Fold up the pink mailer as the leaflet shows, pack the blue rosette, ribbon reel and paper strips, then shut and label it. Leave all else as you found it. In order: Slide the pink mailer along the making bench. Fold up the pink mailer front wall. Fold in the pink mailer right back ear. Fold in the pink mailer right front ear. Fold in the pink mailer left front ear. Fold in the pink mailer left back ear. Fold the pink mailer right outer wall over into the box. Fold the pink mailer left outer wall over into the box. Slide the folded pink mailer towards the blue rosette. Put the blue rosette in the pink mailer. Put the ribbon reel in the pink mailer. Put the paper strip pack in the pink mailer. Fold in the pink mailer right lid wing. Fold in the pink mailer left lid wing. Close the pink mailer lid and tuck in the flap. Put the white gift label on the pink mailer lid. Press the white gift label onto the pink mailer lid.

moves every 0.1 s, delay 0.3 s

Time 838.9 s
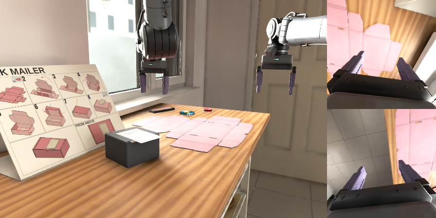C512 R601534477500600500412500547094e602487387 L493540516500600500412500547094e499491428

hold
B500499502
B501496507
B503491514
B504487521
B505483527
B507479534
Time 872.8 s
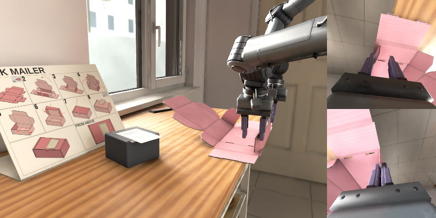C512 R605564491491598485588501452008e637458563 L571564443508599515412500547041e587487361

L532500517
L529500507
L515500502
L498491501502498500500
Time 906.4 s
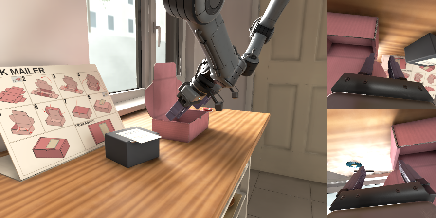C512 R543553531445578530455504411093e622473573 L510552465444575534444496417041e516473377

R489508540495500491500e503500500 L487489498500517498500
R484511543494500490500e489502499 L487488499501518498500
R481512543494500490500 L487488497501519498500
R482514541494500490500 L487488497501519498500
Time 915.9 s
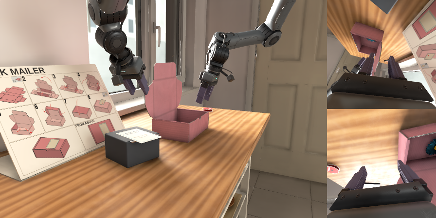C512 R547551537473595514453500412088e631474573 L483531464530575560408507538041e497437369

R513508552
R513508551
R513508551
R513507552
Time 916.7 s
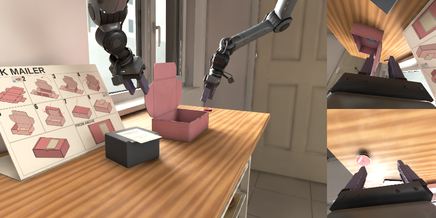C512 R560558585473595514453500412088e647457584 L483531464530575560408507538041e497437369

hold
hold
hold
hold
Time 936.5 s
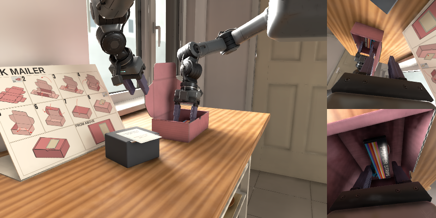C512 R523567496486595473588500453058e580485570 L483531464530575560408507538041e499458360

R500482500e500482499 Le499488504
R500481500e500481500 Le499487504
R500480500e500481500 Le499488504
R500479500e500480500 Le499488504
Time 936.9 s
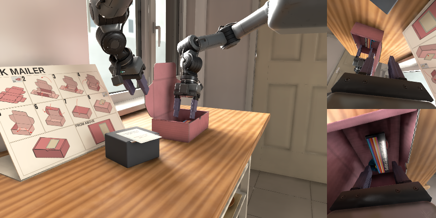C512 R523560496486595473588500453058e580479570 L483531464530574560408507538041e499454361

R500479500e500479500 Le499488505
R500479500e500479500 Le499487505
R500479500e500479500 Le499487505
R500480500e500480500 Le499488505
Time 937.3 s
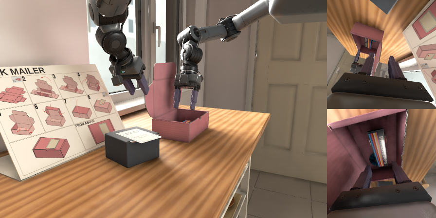C512 R523551496486595473588500453058e580470570 L483531464530575560408507538041e498449363

R500481500e500480500 Le499488506
R500483500e500481500 Le499488506
R500485500e500483500 Le499489505
R500486500e500486500 Le500491504
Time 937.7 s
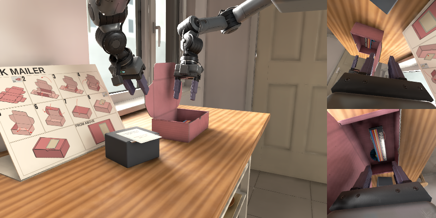C512 R523541496486595473588500453058e580461570 L483531464530574559408507538041e497443365

R500488500e500488500 L500499500e500493503
R500490500e500490500 Le500494502
R500493500e500493500 Le500496502
R500495500e500496500
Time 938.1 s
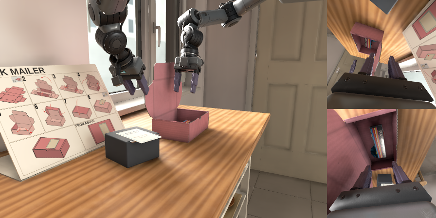C512 R523535496486595473588500453058e580453569 L483531464530575560408507538041e497439368

hold
hold
R501500503
R508499520496501502500
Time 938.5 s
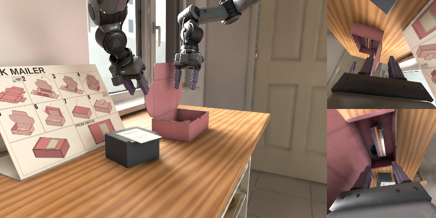C512 R523532496486595473588500453058e580450569 L483531464530575560408507538041e497437369

R517499539491502503500
R523499550490502504500
R522499549490502504500
R519499548489502504500
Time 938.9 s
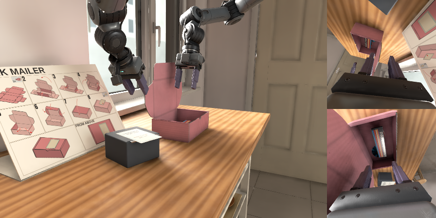C512 R525532502484594469588499452058e584450573 L483531464530575559408507538041e497437369

R516498549489502504500e549487520
R508498551488503504500e538487514 L501499501500501500500
R496498549487503505500 L502499501
R481499537489502504500 L501499500500502500500
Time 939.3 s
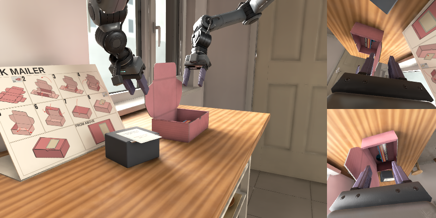C512 R534532524477586455586497450058e610448587 L483531464530575560408507538041e497437369

R470499522492502503500 L501499500
R477499509
R492499503
hold
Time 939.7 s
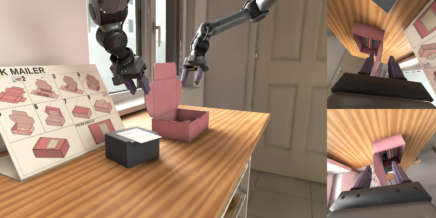C512 R530531543470576442585493448058e620445591 L484531464531574559409507540041e497437369

hold
R500500499
hold
hold
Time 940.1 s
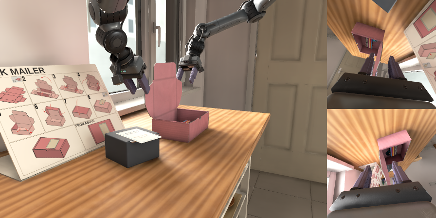C512 R526531544469574441584493447058e616446590 L484531465531575559409507540041e497437369

hold
R497510493500499502497 L505509507501500501500
R494519485501499503496 L511519514502500503500
R493523482502500502500 L514523516502500503500
R493520484502500503500 L512520515501499503500
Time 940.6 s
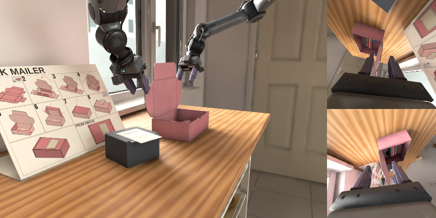C512 R526531544469575441584493447058e616446590 L484531465531575559409507540041e497437369

R496512490 L506512510
R499504497500500500497
R499500501500500500500
R499499500500500500497
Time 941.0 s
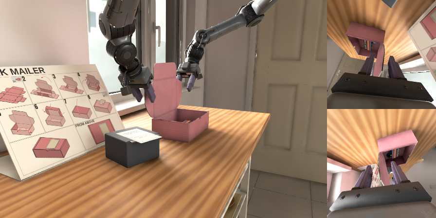C512 R523539537466574442585498448054e612451586 L489539471528574561408502540041e497443373

R501500500
R500500500500500500497
hold
R500500500500500500497
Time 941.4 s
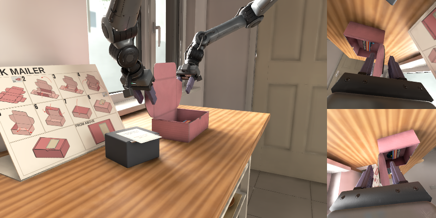C512 R523541537466574442585498448048e612452586 L490540472527575561408502539041e497443374

hold
R500500500500500500460 L500500500500500500460
R500500500500500500460
R500500500500500500472
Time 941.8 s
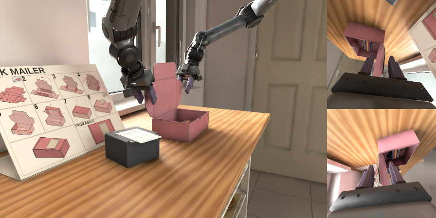C512 R523541537466574442585498448042e612452586 L490540472528575561408502539041e497443374

hold
hold
hold
hold
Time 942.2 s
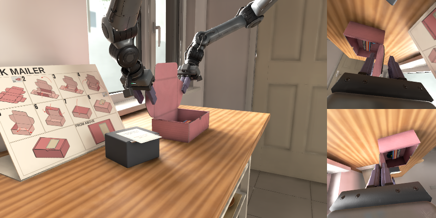C512 R523541537466574442585498448006e612452586 L490540472527575561408502539034e497443374

hold
R500500500500501500500 L501500500500499500500
R503500498501508501500 L504500499501493501500
R505500496501515501500 L506500498501486501500
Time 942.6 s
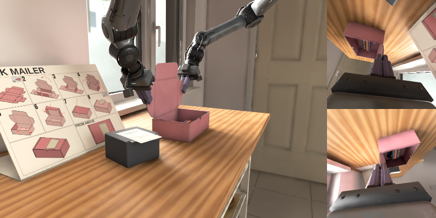C512 R523541537467574442585498448006e612452586 L490540472527575561408502539006e497443374

R508501494501518501500 L509501498501482501500
R506500494501518502500e524504501 L508500499501482502500
R505500493501518502500e521504500 L508500500501482501500
R504500493500518502500 L508501501501482501500
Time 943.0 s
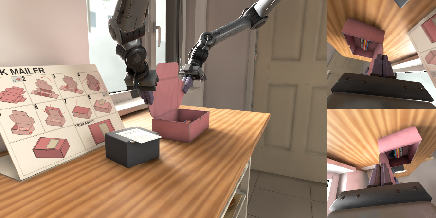C512 R524541536460575447579499438006e618453587 L491540471520574564404501529006e499444369

R504500492500518502500 L509500501501482501500
R503500492500518502500 L509500502501482501500
R502500491500518502500 L509501502502482502500
R502500491500517502500 L508501503502482502500e506510500
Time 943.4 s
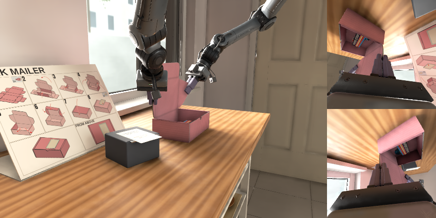C512 R527541534443574463556502417006e628455587 L494540470497574567400498498006e504446362

R502501491500517502500 L509501503502482501500
R502501491500518502500 L508500504502482501500
R502501491500518502500 L508501504502483501500
R501500491500517502500 L508501505502483501500
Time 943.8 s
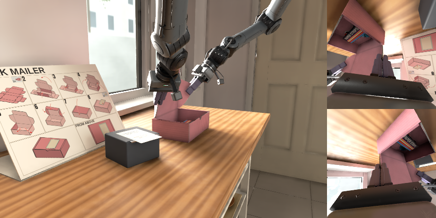C512 R529541531434572481531503405006e634460584 L498541471477572565405497470006e508449360

R500500491500517502500e497519485 L507501505502482501500
R499501491500518503500e493521483 L507501505502482501500
R499501491500518503500 L507501505502482501500
R500502490500517503500 L507502506502482502500e509529524
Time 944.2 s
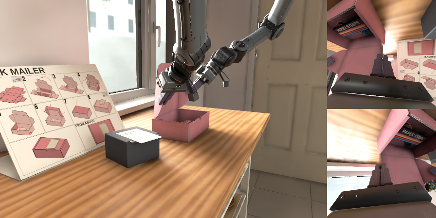C512 R530541528429571500504503400006e636467579 L501541472460570559416497446006e511456362

R500503490500516506500 L507503505504483504500
R501504491502515509500 L508504504505485507500
R502505491503515510500 L509505503506485508500
R502506490502515510500 L509505504507485508500
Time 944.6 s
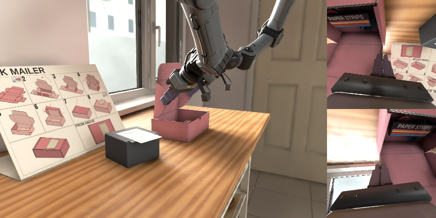C512 R530542524429568519477502403006e632476570 L504541474444567548434498425006e515468369

R502505491502515510500 L508505505507485508500e541535526
R502506491502514510500e499523453 L507505504508486508500e554534516
R504508493504509512500e509518459 L508508500508491511500e551525508
R506510494507503515500e513512468 L508510497508496514500e540516504
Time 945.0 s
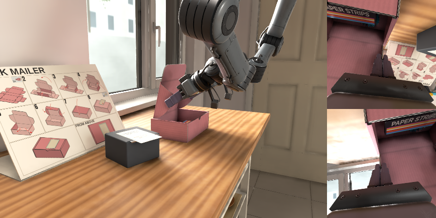C512 R531543521426556537455499411006e627487555 L507543475427556539453500412006e525482383

R506511496508499515500e513509474 L507510497507500515500e530510503
R506510497509497512500e513506479 L505509497505504515500e523507502
R505508500510492507500e514502494 L503507496501509513500e512501492
R504506502510488503500e515498508 L501504495497511510500e502497485
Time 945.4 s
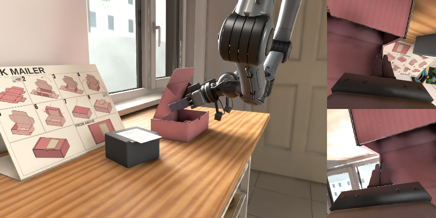C512 R533547518421537549446495416006e629495539 L510547474415538536463505407006e545493387

R503504502506491500500 L499502497497508505500e498497488
hold
L500500500
hold
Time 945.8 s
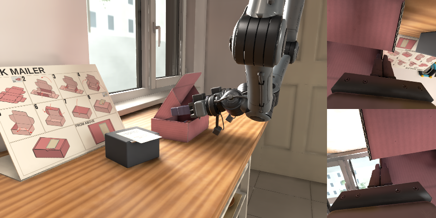C512 R535550519412522543457502410006e635496536 L511550472415522547451498413006e551494384

L500500500500500500516
hold
hold
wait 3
L503499498
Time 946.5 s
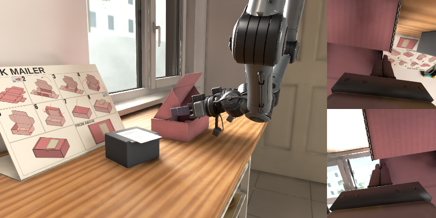C512 R535550519412523542457502410006e636496537 L511550472415522548450497413009e550494383

L516495491e516499488
L527489482e530497475
L525479477e530492466
L514471478e523488465
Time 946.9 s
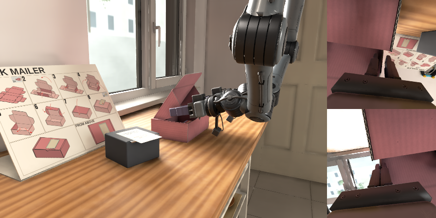C512 R535550519412523542457502410006e636496537 L511550472415522548450497413022e550494383

L505479486500500501500e513491478
hold
L500499501
hold
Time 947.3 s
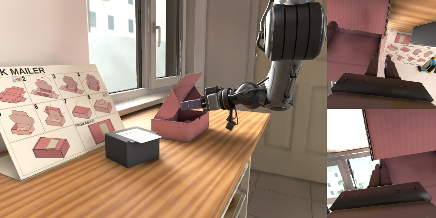C512 R535550519412523542457502410006e636495537 L521541464415523548450497413022e562490369

hold
hold
L497495502495505500538e493494489
L493489503490511501500e486487478
R499501499 L491486502488514501500e479483476
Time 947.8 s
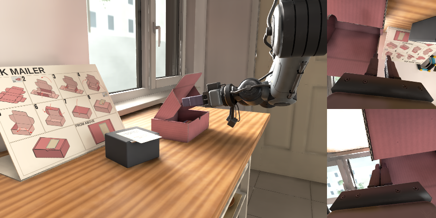C512 R535550519412523542457503410006e636495537 L521539463415522548450497413022e563490368

L493487503488514501500e474482479
L493487504488513501500
L493487503488513501500
L493487503488514501500
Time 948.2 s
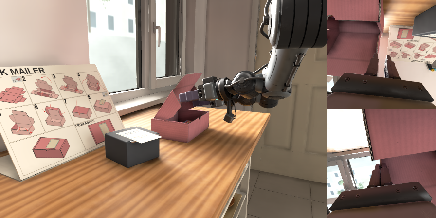C512 R535550519412523542457502410006e636496537 L519535464422528556439486422022e558485360

L493487502488514501500
L493488502488513501500
L493488503488513501500
L493487503488513500500
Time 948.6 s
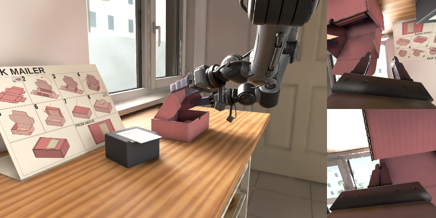C512 R535550519412523542457502410006e636496537 L515530465434538564425472440060e546476353

L493487502488514500500
L493487501488514501500
L493488501488513501500
L493488502488513501500
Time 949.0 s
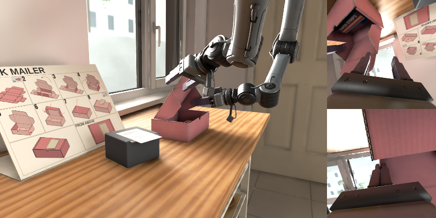C512 R535550519412523542457502410006e636496537 L512524466447550568416462462060e534466348

L494487502489514501500
L495488502488514500500
L496490504488513500500
L499492511488513500500
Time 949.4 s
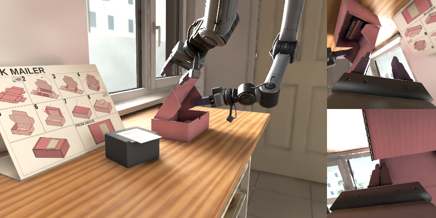C512 R535550519412523542457503410006e636496537 L509518467459562567411455487060e524454346

L504494518487514500500
L508496525487514501500
L510498529488513501500e472520554
L515499536490511500500e473520564
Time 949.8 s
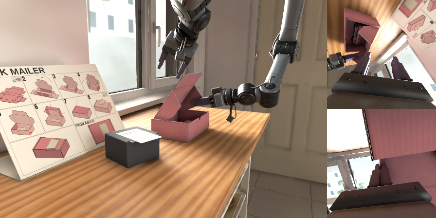C512 R535550519412523542457502410006e636496537 L508514470472573562412455513060e516448349

L520500539492508500500
L530508534494504498500
L536515523496501496500
L529519508495501491500e499509525
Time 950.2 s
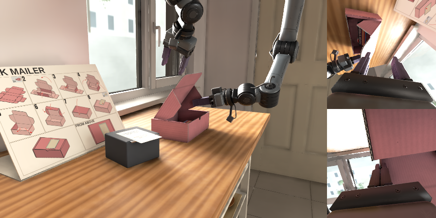C512 R535550519412523542457503410006e636496537 L512512482482582554417458537060e505456371

L518521498493501487500e497500512
L508523496492500485500
R499499499500500500500 L505527497492500485500
L501529500493500486500
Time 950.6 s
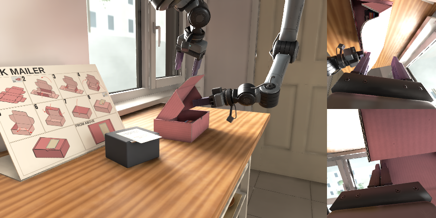C512 R535550519412523542458503409006e636496537 L525517493490587548416467544060e502464391

L495530502495499488500
L488529506497499492500
L485526508
L489516506500500499500
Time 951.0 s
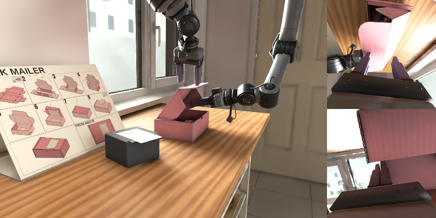C512 R535550519412523542458503409006e636496536 L527527492510593536412491546061e502464395

hold
hold
L499502500
R500500499500500500516 L499502500501500501494
